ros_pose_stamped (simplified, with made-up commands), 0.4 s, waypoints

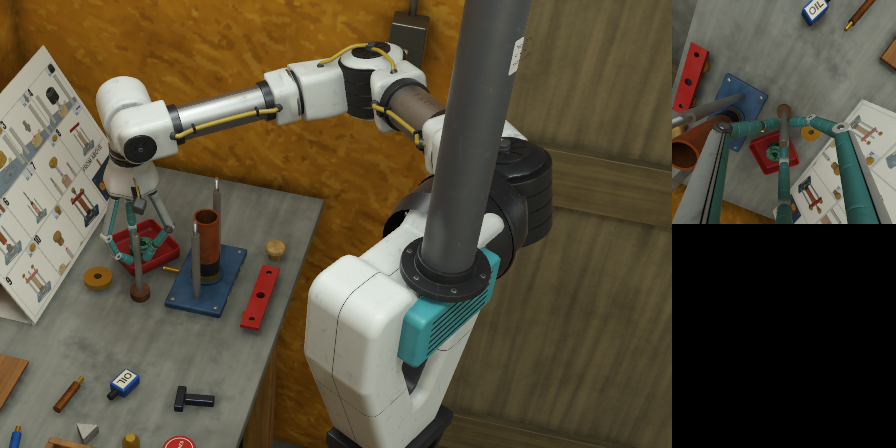R 610 -127 923, 0 0 -100, 88 47 0, 17, tips 0 -15 200, 13 8 199, -12 7 200. Base. Camera -365 636 2078, 45 -60 -66, -76 -65 8
pose: {position: {x: 0.6098, y: -0.1270, z: 0.9228}, orientation: {x: -0.513, y: -0.859, z: 0.001, w: 0.000}}
gripper: {position: 0.0165}
thumb: {thumb_x: 0.0000, thumb_y: -0.0146, thumb_z: 0.1996}
index: {index_x: 0.0132, index_y: 0.0077, index_z: 0.1994}
middle: {middle_x: -0.0121, middle_y: 0.0073, middle_z: 0.1996}
base: {forward: 0.0000, left: 0.0000, turn_left: 0.000}

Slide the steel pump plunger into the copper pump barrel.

pose: {position: {x: 0.6098, y: -0.1272, z: 0.9229}, orientation: {x: -0.511, y: -0.860, z: 0.000, w: -0.002}}
gripper: {position: 0.0000}
thumb: {thumb_x: 0.0000, thumb_y: -0.0100, thumb_z: 0.1998}
index: {index_x: 0.0103, index_y: 0.0052, index_z: 0.1996}
middle: {middle_x: -0.0106, middle_y: 0.0060, middle_z: 0.1996}
base: {forward: -0.0003, left: -0.0004, turn_left: 0.000}
